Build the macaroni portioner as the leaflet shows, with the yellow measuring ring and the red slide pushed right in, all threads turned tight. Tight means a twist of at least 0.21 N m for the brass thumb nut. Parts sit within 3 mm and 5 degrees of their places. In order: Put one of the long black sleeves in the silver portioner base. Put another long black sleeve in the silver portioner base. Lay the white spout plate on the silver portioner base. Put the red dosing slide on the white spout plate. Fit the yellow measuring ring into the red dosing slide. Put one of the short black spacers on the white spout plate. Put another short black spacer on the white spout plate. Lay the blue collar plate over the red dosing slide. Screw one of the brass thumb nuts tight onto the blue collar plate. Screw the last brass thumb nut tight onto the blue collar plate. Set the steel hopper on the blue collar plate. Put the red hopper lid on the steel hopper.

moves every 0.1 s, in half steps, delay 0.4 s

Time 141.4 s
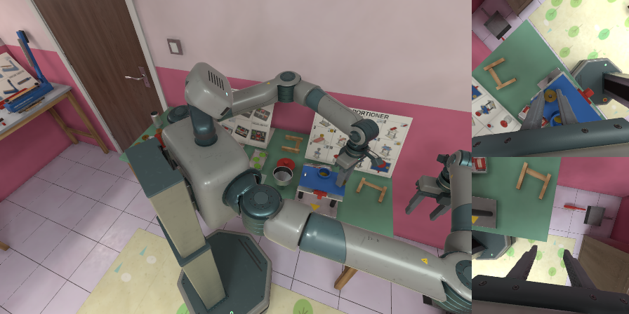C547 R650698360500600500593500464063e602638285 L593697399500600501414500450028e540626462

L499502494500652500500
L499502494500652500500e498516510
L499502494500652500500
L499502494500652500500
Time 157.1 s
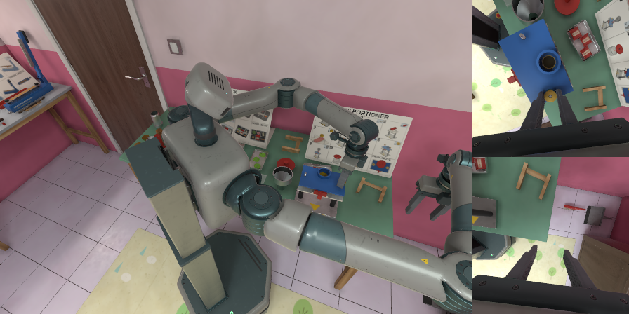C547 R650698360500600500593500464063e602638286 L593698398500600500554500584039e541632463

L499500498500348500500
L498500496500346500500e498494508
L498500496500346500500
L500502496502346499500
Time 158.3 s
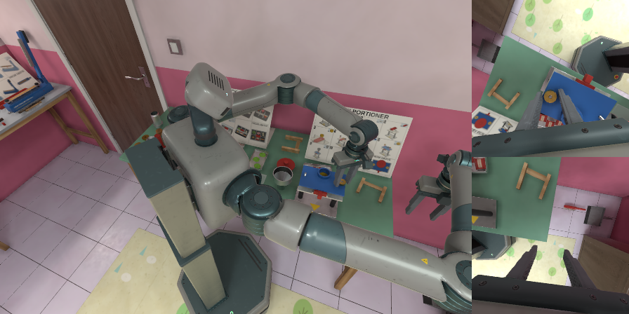C547 R650698360500600500593500464063e602638286 L593698398500600500405500467039e540628463

L499502498500348500500
L499500498500346500500e497484504
L498502496500346500500
L498502496500346500500
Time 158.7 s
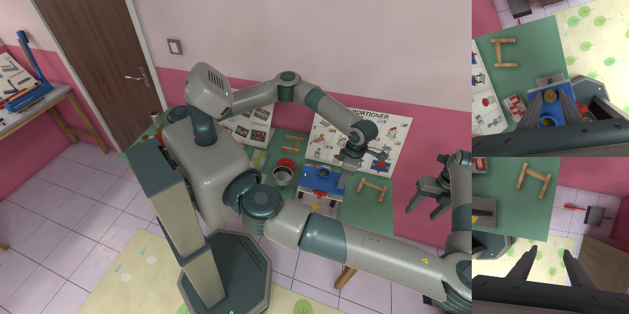C547 R650698360500600500593500464063e602637286 L593698398500600500462500407039e540625462

L498500496500348500500e496484505
L501500497500348500500
L501500497500348500500
L498502496500354500500e496486505
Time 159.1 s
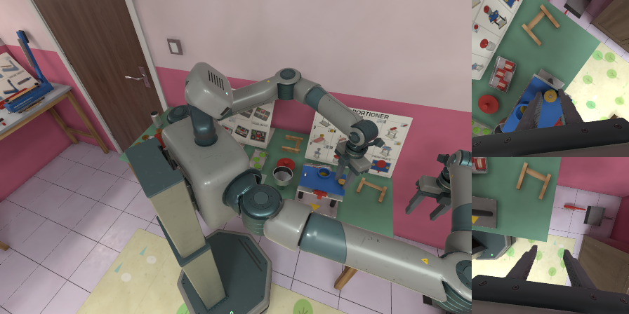C547 R650697360500600500593500464063e602637286 L593698398500600500544500410039e540622462

L499502498500394500500
L498502496500438500500
hold
hold
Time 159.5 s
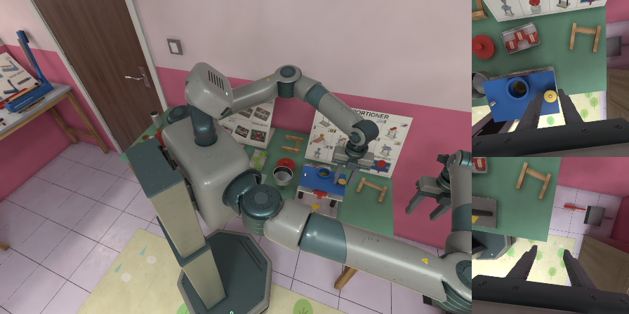C547 R650698360500600500593500464063e602637286 L593698398500600500596500473039e540618460

hold
hold
L499500498500502500461
hold
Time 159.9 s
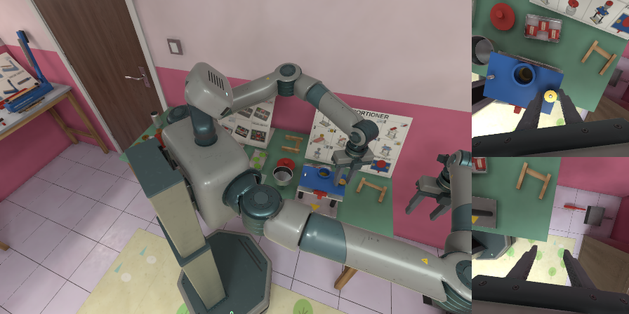C547 R650698360500600500593500464063e602637286 L593698398500600500600500510039e539616460

hold
L498502496500500500500
L498502496500508500500
L498502496500546500500
L499502498500592500500e499522516
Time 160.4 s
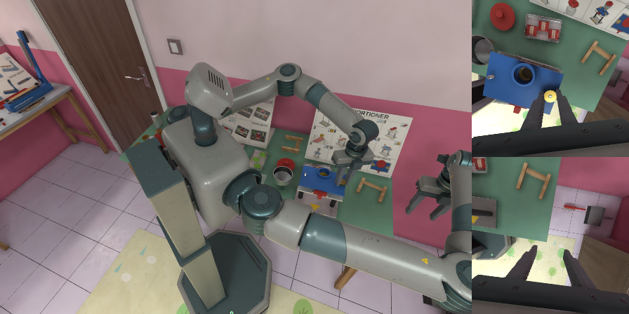C547 R650698360500600500593500464063e602637286 L594698398500600500600500509027e539616460

L499502498500628500500
L499502498500644500500
L499502498500650500500e500530518
L499502498500652500500
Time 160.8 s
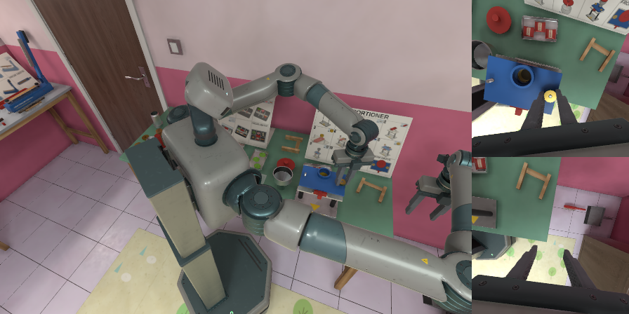C547 R650698360500600500593500464063e602637286 L593698398500600500599500489027e539617460

L499502498500652500500
L499502498500654500500e499526516
L498502496500654500500
L498502496500654500500
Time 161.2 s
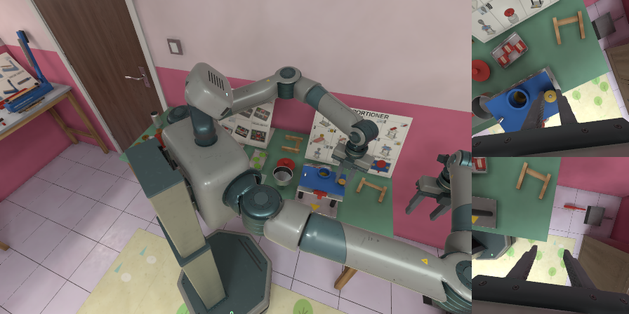C547 R650697360500600500593500464063e602638285 L593698398500600500569500427027e540620461

L498502496500652500500
L498502496500652500500e499524514
L498502496500654500500
L498502496500654500500
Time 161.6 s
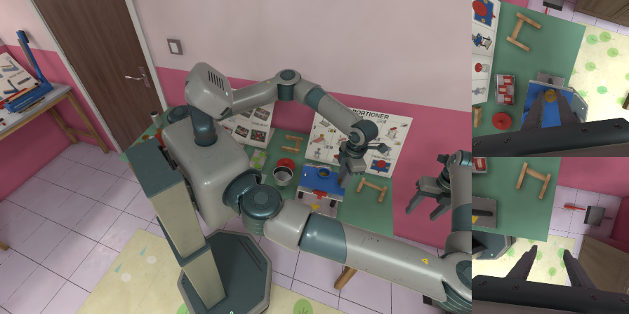C547 R650698360500600500593500464063e602637286 L593698399500600500491500400027e540623462

L498502496500654500500e500518509
L498502496500654500500
L498502496500654500500
L498502496500654500500e500520509
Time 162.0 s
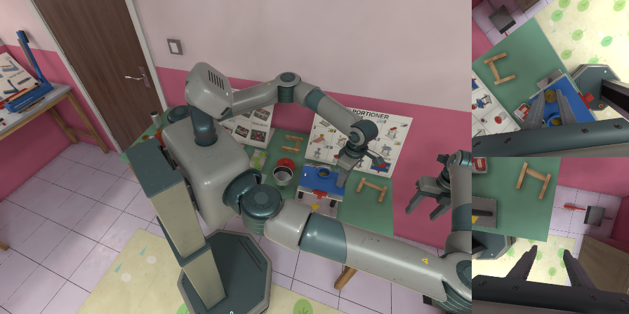C547 R650698360500600500593500464063e602637286 L593698399500600500420500440027e540626463

L498502496500652500500
L498502496500652500500
L498502496500654500500e498514510
L498502496500654500500
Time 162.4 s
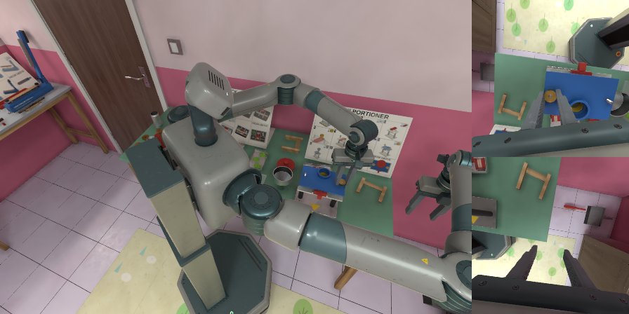C547 R650698360500600500593500464063e602637285 L594699399500600500402500521027e540629463

L498502496500654500500
L498502496500654500500e499512507
L498502496500654500500
L498502496500646500500
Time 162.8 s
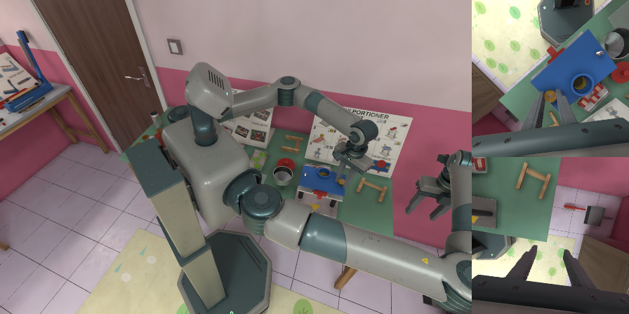C547 R650698360500600500593500464063e602637285 L594699399500600500451500587027e541631463

L498502496500606500500
L498502496500560500500
hold
hold
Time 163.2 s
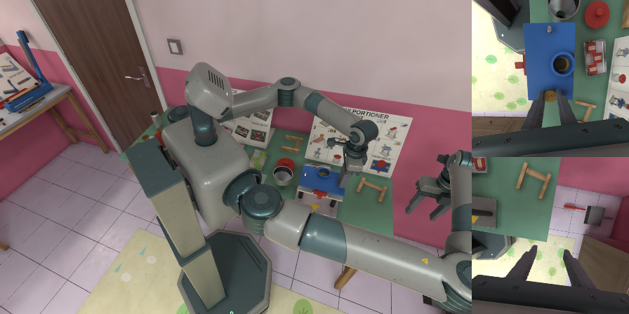C547 R650698360500600500593500464063e602637285 L594699398500600500533500594027e541632463

hold
hold
L496502497500454500512e497498511
L496502497500406500500
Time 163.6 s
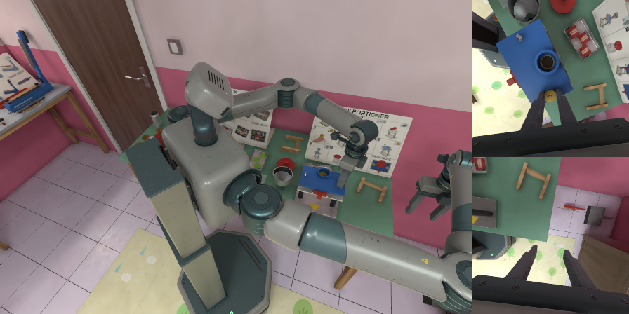C547 R650698360500600500593500464063e602637285 L594699398500600500564500577027e541633463

L498502496500368500500
L499500498500352500500
L501500497500346500500e498494508
L499500498500346500500
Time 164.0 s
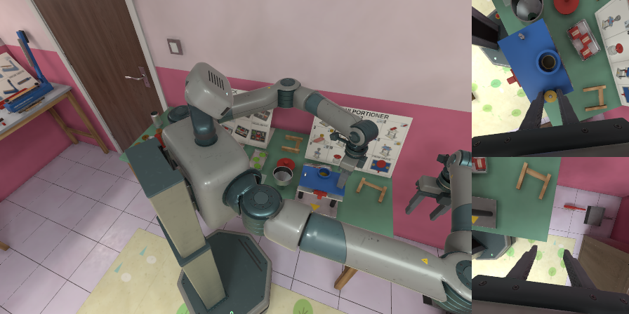C547 R650698360500600500593500464063e602638286 L593699398500600500548500588039e541632463

L498500496502344499500
L498502496502346499500e498494505
L498502496500344500500
L501502497500346500500
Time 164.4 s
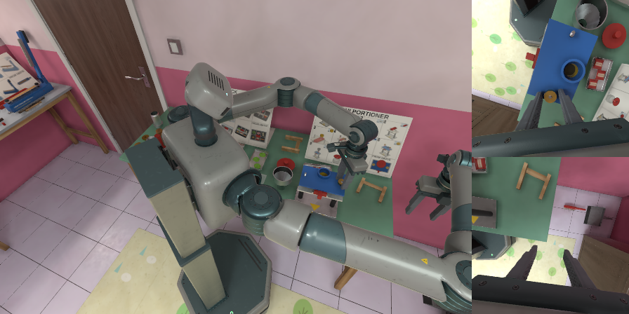C547 R650697360500600500593500464063e602637286 L593699399500600500468500595039e541631463

L499502498500344500500e498496508
L499502498500346500500
L498500496500344500500e497486506
L498500496500346500500
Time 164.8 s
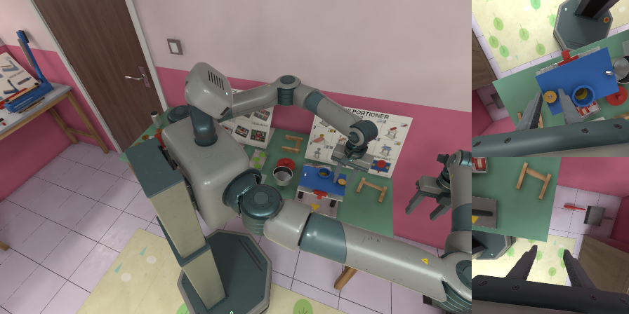C547 R650698360500600500593500464063e602637286 L593699398500600500412500548039e541630463

L498500496500344500500
L500500496500346500500e497490506
L498502496500344500500
L498502496500346500500
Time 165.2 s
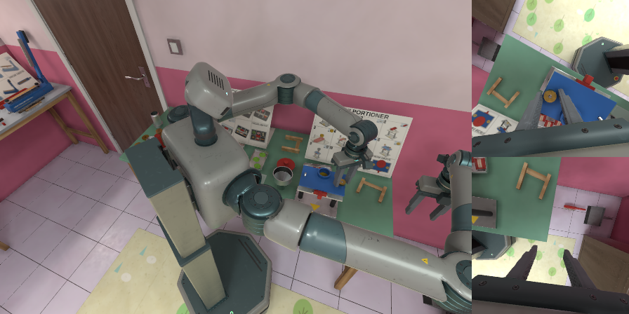C547 R650698360500600500593500464063e602637286 L593699399500600500406500465039e540628463

L499502498500344500500e497488506
L501502497500346500500
L501500497500344500500
L498502496500352500500
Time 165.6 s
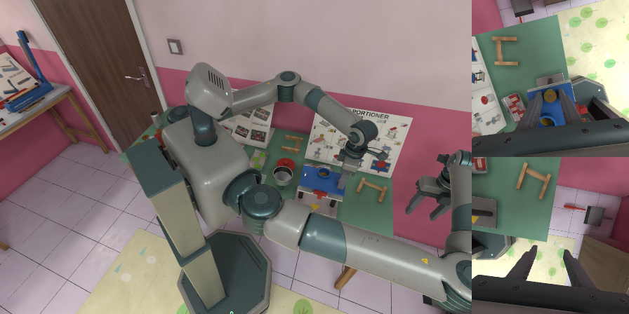C547 R650697360500600500593500464063e602637285 L593699399500600500465500406039e540625462

L498500496500392500500e496492509
hold
hold
L499502498500492500500
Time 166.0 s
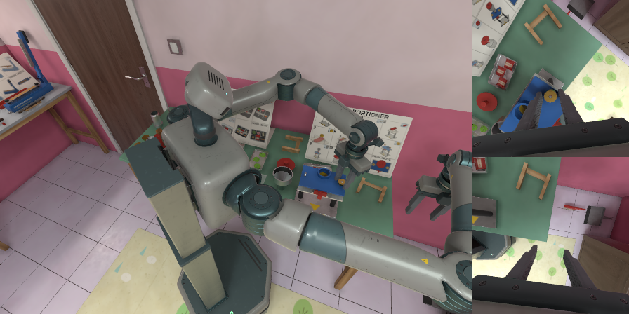C547 R650698360500600500593500464063e602637286 L593699399500600500548500412039e540622462

hold
hold
L498502496500500500461
hold
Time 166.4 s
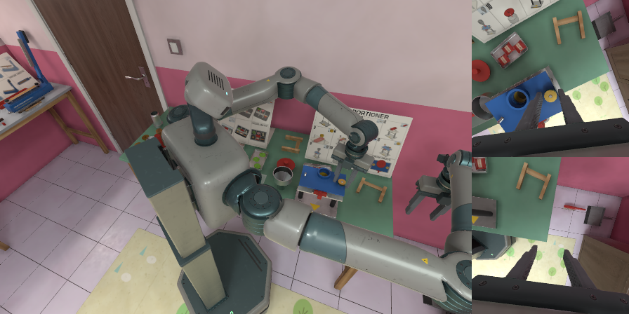C547 R650698360500600500593500464063e602637286 L593699398500600500576500435039e540620461

hold
hold
L498502496500508500500
L498502496500546500500
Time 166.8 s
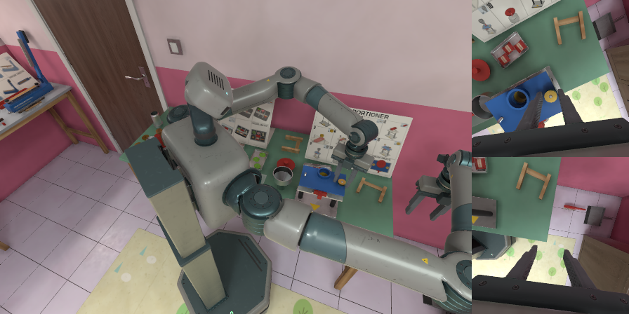C547 R650698360500600500593500464063e602637286 L593699398500600500577500436027e540620461

L498502496500592500500
L498502496500628500500e500526513
L498502496500644500500
L498502496500648500500
L498502496500650500500e499524514
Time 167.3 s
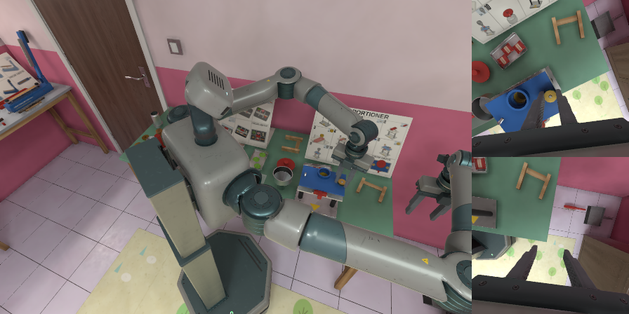C547 R650698360500600500593500464063e602637285 L593699398500600500572500431027e540621461

L498502496500652500500
L498502496500652500500
L498502496500652500500e499520512
L498502496500652500500
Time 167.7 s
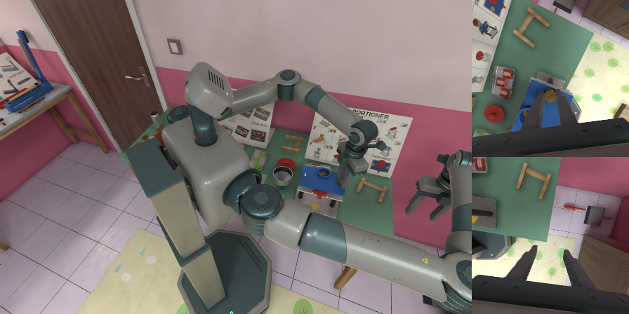C547 R650698360500600500593500464063e602637285 L593699399500600500508500400027e540624462

L498502496500652500500
L498502496500652500500
L498502496500652500500e498516510
L498502496500648500500
